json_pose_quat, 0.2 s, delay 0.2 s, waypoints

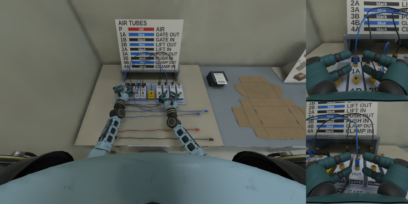R 524 -99 103, 100 9 -2, 9 -100 0, 20, tips 19 -18 109, 19 18 109, -19 19 109, -19 -19 109. L 576 198 106, 100 -5 -8, -5 -100 0, 21, tips 19 18 109, 19 -18 109, -19 -19 109, -19 19 109. Base. Head 0 60. Camera 118 1 680, 50 0 -87, 0 -100 0
{"right": {"position": [0.524, -0.099, 0.103], "rotation": [0.032, -0.715, -0.033, -0.698], "gripper": 0.020, "thumb": [0.019, -0.018, 0.109], "index": [0.019, 0.018, 0.109], "middle": [-0.019, 0.019, 0.109], "ring": [-0.019, -0.019, 0.109]}, "left": {"position": [0.576, 0.198, 0.106], "rotation": [0.017, 0.733, -0.018, 0.680], "gripper": 0.021, "thumb": [0.019, 0.018, 0.109], "index": [0.019, -0.018, 0.109], "middle": [-0.019, -0.019, 0.109], "ring": [-0.019, 0.019, 0.109]}, "base": [0.000, 0.000, 0.000], "head": [0.001, 1.051]}

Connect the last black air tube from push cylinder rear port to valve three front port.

{"right": {"position": [0.474, -0.109, 0.123], "rotation": [0.119, -0.756, -0.146, -0.628], "gripper": 0.022, "thumb": [0.019, -0.019, 0.110], "index": [0.019, 0.019, 0.110], "middle": [-0.019, 0.020, 0.109], "ring": [-0.019, -0.018, 0.109]}, "left": {"position": [0.531, 0.188, 0.121], "rotation": [0.068, 0.813, -0.096, 0.570], "gripper": 0.022, "thumb": [0.019, 0.019, 0.109], "index": [0.019, -0.019, 0.109], "middle": [-0.019, -0.018, 0.109], "ring": [-0.019, 0.018, 0.109]}, "base": [-0.001, 0.000, 0.000], "head": [-0.002, 1.051]}
